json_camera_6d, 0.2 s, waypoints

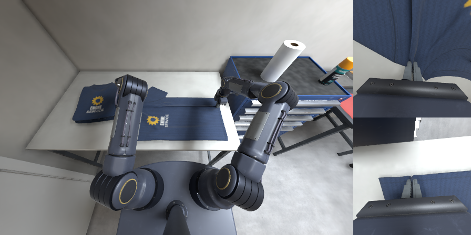R 307 -87 887, 0 54 84, 0 84 -54, 4. L -318 -87 887, 0 54 84, -1 84 -54, 3. Base. Head 0 57. Camera 1536, 0 -54 -84
{"right": {"position": [0.307, -0.087, 0.887], "rotation": [1.000, 0.000, 0.003, 0.002, 0.844, -0.537], "gripper": 0.004}, "left": {"position": [-0.318, -0.087, 0.887], "rotation": [1.000, 0.004, -0.002, -0.005, 0.844, -0.536], "gripper": 0.003}, "base": [0.000, 0.000, 0.000], "head": [0.000, 0.999]}

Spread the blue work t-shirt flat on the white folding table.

{"right": {"position": [0.307, -0.089, 0.878], "rotation": [1.000, 0.000, 0.004, 0.002, 0.833, -0.553], "gripper": 0.000}, "left": {"position": [-0.319, -0.090, 0.876], "rotation": [1.000, 0.005, -0.002, -0.005, 0.839, -0.543], "gripper": 0.000}, "base": [0.000, 0.000, 0.000], "head": [0.000, 0.999]}
